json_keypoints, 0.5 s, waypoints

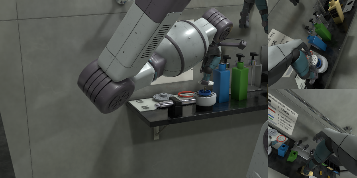R 528 -278 272, 0 0 -100, 100 0 0, 119, tips 21 -14 152, 30 130 154, 6 130 155. L 487 -45 97, 14 20 -97, -83 56 0, 27, tips 25 -26 133, 24 -91 136, 9 -56 80. Camera -813 755 532, 89 -36 -29, -38 -92 -2
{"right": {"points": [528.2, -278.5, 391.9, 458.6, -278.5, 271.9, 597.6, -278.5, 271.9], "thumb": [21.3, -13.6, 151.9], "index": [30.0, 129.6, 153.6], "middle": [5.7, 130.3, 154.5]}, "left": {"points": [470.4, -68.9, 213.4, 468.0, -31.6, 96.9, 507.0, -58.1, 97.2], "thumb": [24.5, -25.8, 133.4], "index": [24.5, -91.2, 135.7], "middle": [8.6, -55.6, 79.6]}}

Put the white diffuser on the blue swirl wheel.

{"right": {"points": [528.1, -278.5, 391.8, 458.5, -278.5, 271.9, 597.5, -278.6, 271.8]}, "left": {"points": [471.0, -66.5, 208.7, 474.8, -34.9, 91.9, 500.9, -52.7, 92.3], "thumb": [24.9, -32.3, 131.7], "index": [25.5, -84.7, 133.8], "middle": [8.6, -55.6, 80.0]}}
